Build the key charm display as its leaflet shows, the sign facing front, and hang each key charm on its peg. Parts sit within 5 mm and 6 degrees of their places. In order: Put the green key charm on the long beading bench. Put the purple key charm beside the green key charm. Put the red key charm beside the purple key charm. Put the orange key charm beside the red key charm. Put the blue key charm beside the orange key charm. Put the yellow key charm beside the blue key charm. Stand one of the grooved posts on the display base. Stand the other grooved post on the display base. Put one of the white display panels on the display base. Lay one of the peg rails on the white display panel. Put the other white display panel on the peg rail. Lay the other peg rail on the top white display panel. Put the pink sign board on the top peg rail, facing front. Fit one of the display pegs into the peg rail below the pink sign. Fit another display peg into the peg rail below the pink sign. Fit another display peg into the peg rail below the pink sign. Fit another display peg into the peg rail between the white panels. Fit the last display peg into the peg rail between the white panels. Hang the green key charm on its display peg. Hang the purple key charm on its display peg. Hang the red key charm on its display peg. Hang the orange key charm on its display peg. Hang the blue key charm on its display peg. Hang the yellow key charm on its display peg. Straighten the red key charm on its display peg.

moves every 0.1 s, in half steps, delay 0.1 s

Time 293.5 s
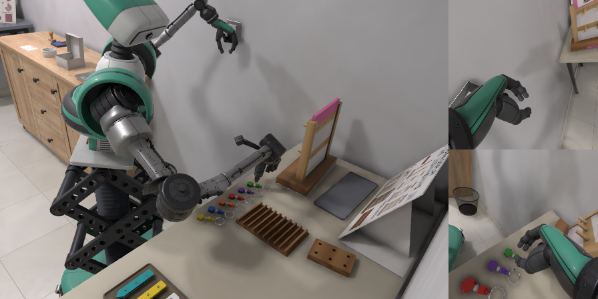C531 R540669492487599507529497596019t515530624i524564625m506564625r490540566l478539559e479630410 L509598629507600498401507492021t515471624i524435625m507435625r490460566l478461559e420609638

hold
hold
R503502501
R505508502499500498500
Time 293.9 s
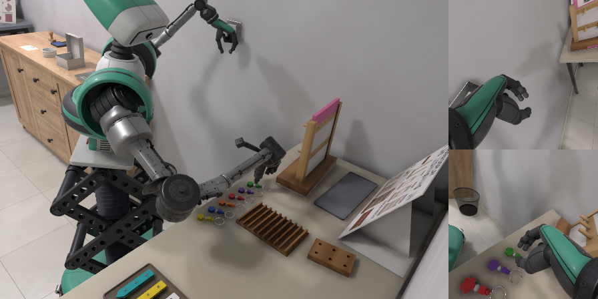C531 R540670492487599507529497596019t515530624i524564625m506564625r490540566l478539559e479630411 L509598629507600498401507492021t515471624i524435625m507435625r490460566l478461559e420609638

R507518502
R505528502
R504530501
R502526499
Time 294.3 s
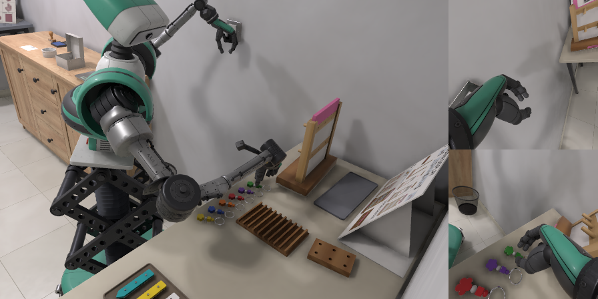C531 R541674493487599507529497596019t515530624i524564625m506564625r490540566l478539559e479632412 L509598629507600498401507492021t515471624i524435625m507435625r490460566l478461559e420609638

R500518500
R500510500
R500504500
hold
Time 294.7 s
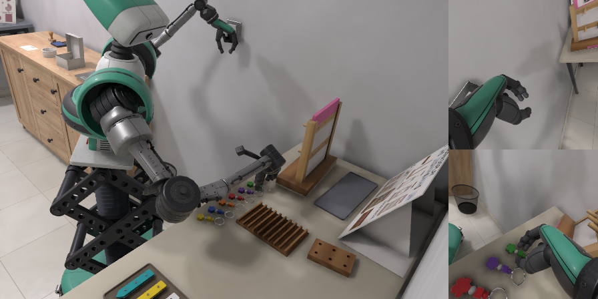C531 R541677493488599507529497596019t515530624i524564625m507564625r490540566l478539559e479632412 L509598629508600498401507492021t515471624i524435625m507435625r490460566l478461559e420609638

Rm500501501
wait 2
Rt500504500i499496500m500496500
hold
Rt500504500i500495500m500496500
Rt500504500i500495500m500496500
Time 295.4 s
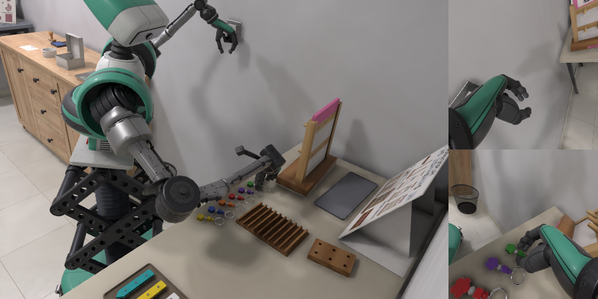C531 R541677493488599507529496596012t515533624i523560625m507561625r490540566l478539559e479633412 L509598629507600498401507492021t515471624i524435625m507435625r490460566l478461559e420609638

Rt500504500m500496500
Rt500501499i500499499m499500500
Rt501506498i499498499m499499499r500500499l500501499
Rt501512496i499495498m499496498r500500497l501500497
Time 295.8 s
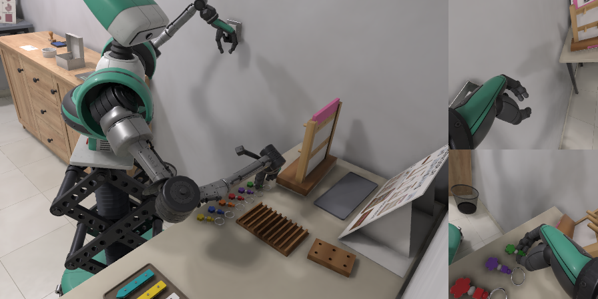C531 R541677493488599507529496596009t515534624i524558625m506559625r490540566l478539559e479633412 L509598629508600498401507492021t515471624i524435625m507435625r490460566l478461559e420609638

Rt501513496i499494498l501501497
Ri499493497m500495498r500500497
Ri498492497r500500497l501501498
Rl500500498
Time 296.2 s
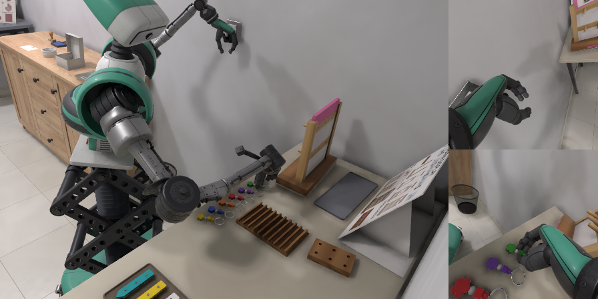C531 R541677493488599507529496596007t515536624i524558625m506559624r490540562l479540556e479633412 L509598629508600498401507492021t515471624i524435625m507435625r490460566l478461559e420609638

R499500498r500500497l500500498
R499498498
R499490498499500498500i499493498r500501497l500501498
R498482501
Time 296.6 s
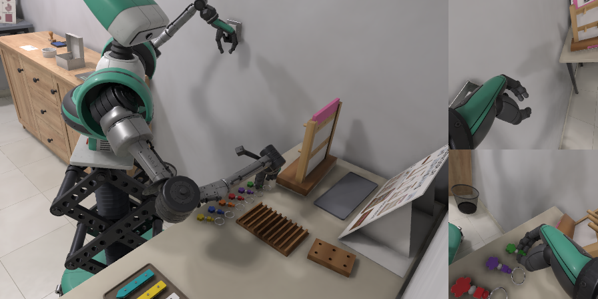C531 R541677492487599507529497596007t515536624i523558625m506558624r490540559l479540554e478632412 L509598629507600498401507492021t515471624i524435625m507435625r490460566l478461559e420609638

R494468502494500494500
R486454503488500489500r500501498l500501498e505474483
R480440503478500480500
R474434505471502472500
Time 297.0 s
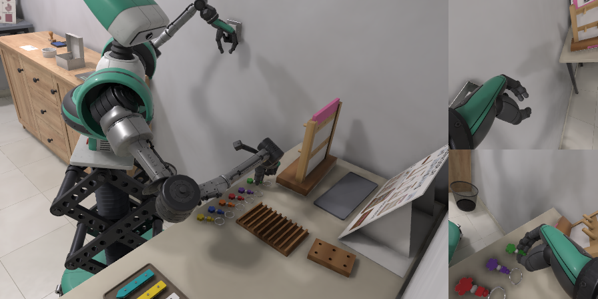C531 R540670493493600501529500596007t515536624i524558625m506558624r490541557l478541552e479628409 L509598629507600498401507492021t515471624i524435625m507435625r490460566l478461559e420609638

R478432510466504465500r499502499
R484440516463504460500
R499450522463504456500
R514462527466504453500
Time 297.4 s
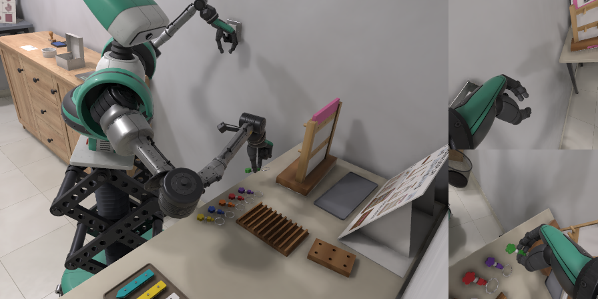C531 R537657494519596478533515593007t515536624i524558625m506558624r490543556l478542551e483623411 L509598629508600498401507492021t515471624i524435625m507435625r490460566l478461559e420609638

R527472533469506449500
R535478539471506447500
R543488544474508445500
R553498547478508444500
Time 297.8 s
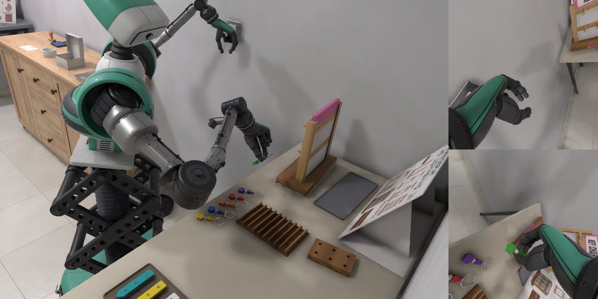C531 R544651500548577458544520587007t515536624i524558625m506558624r489543556l478542551e490625421 L509598629507600498401507492021t515471624i524435625m507435625r490460566l478461559e420609638

R559512553482508443500
R566524555484506442500
R569534550488504447500
R569536539490504455500e509518554
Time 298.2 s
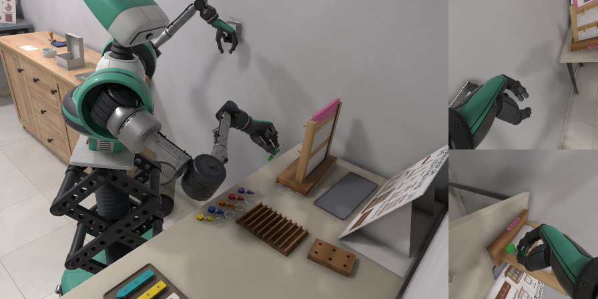C531 R557652510570548447556510582007t515536624i524558625m506558624r489543556l478542551e494630435 L509598629507600498401507492021t515471624i524435625m507435625r490460566l478461559e420609638

R562532525494502464500
R550524510496502476500
R535518498497500486500
R523508492
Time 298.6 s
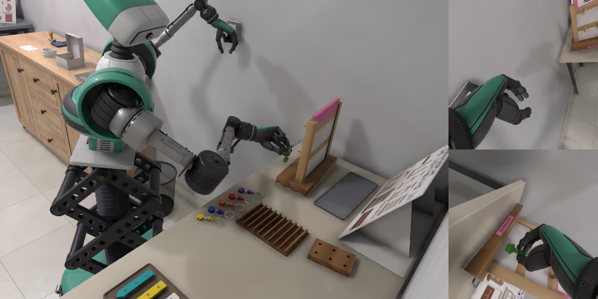C531 R568657515577530443559501580007t515536624i524558625m506558624r489543556l478542551e495632441 L509598629507600498401507492021t515471624i524435625m507435625r490460566l478461559e420609638

R512504492
hold
hold
hold
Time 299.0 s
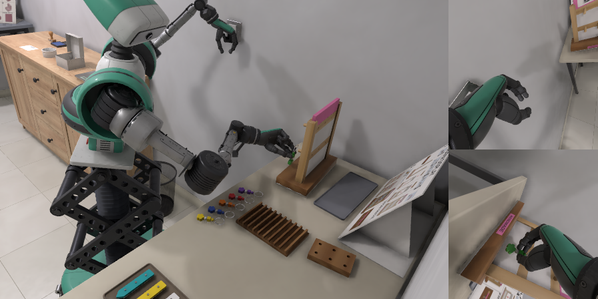C531 R571657514578528444559500581007t515536624i524558625m506558624r489543556l478542551e495631441 L509598629507600498401507492021t515471624i524435625m507435625r490460566l478461559e420609638

R503500497504498499500
R506502494508498497500
R512502487509496497500
R517502483509496495500
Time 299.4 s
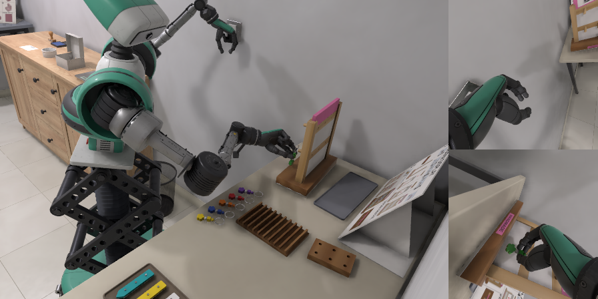C531 R572658513579529446557496582007t515536624i524558625m506558624r489543556l478542551e494632439 L509598629507600498401507492021t515471624i524435625m507435625r490460566l478461559e420609638

R521502480
R519504483501500496500
R517506488
R512508492497500497500
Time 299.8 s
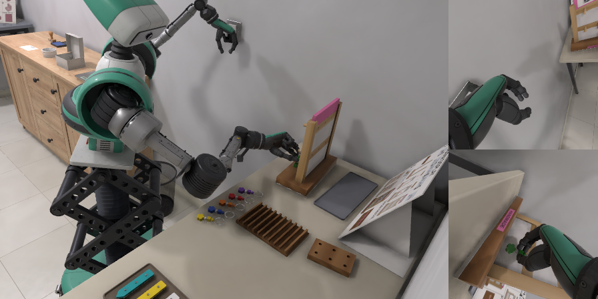C531 R576659509580528447557493582007t515536624i524558625m506558624r489543556l478542551e494632437 L509598629507600498401507492021t515471624i524435625m507435625r490460566l478461559e420609638

R505508496i498492497m500496499
R501506497
hold
hold
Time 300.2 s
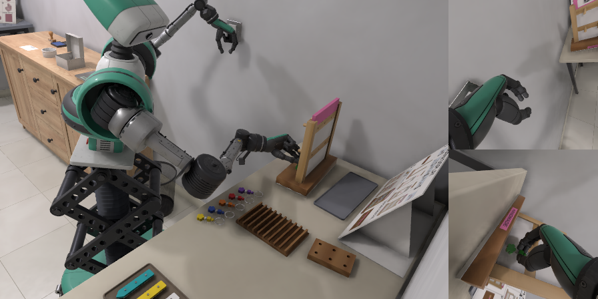C531 R577660509580527447556493582007t514536624i523558625m506558624r489543556l478542551e494632437 L509598629508600498401507492021t515471624i524435625m507435625r490460566l478461559e420609638

Rt501509497i499493498m500497499
Rt501505499i500496499m500499500
Rt500501500i500499500
Rt500499500i500501500m500501500
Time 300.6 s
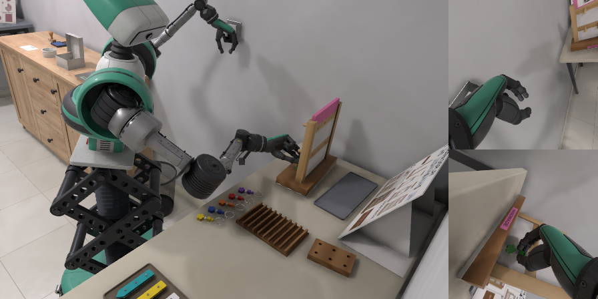C531 R577660509580527447557493582008t514535624i523558625m506559625r489543556l478542551e494632437 L509598629507600498401507492021t515471624i524435625m507435625r490460566l478461559e420609638

Ri499502500m500502500
Rt500499500i500502500m500502500
Rt500498500i500503500m500503500
Rt500497500i500503500
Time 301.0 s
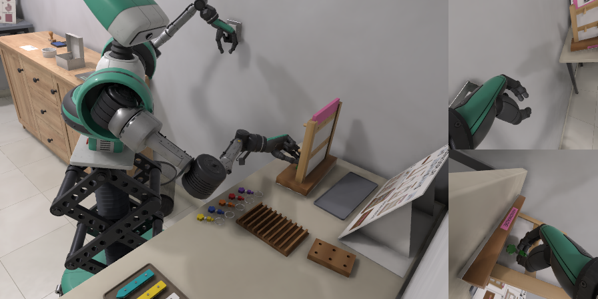C531 R577660509580527447557493582012t514534624i523560625m506561625r489543556l478542551e494632437 L509598629507600498401507492021t515471624i524435625m507435625r490460566l478461559e420609638

Rt501497500i500503500r500499502l500499501
Rm500501500r500498504l500499504
Rt501498500i501502500m500501500r501497505l501497504
Rr500499506l501499505
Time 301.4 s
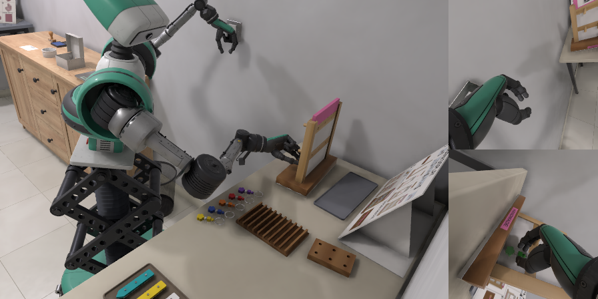C531 R577660509580527447557493582017t515531624i523563625m506563625r490541559l478540554e494632437 L509598629507600498401507492021t515471624i524435625m507435625r490460566l478461559e420609638

R497498503r500500504
R489496506r500500504l500500503
R481492513r500500502
R472490516r500500502l500500502
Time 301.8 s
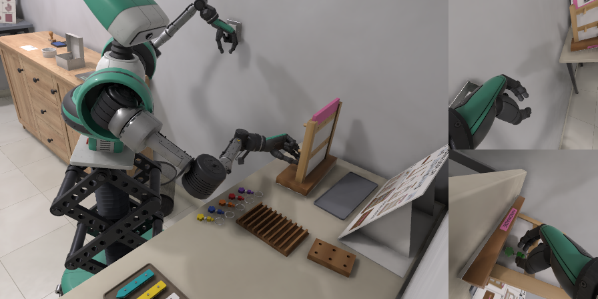C531 R575659510580527447557493582019t515530624i524564625m506564625r490540564l478539558e493632437 L509598629507600498401507492021t515471624i524435625m507435625r490460566l478461559e420609638

R462488520501498504500e503498501
R457488515503498509500l501500501e500496494
R455490503509496518500e497492480
R454494489514494529500
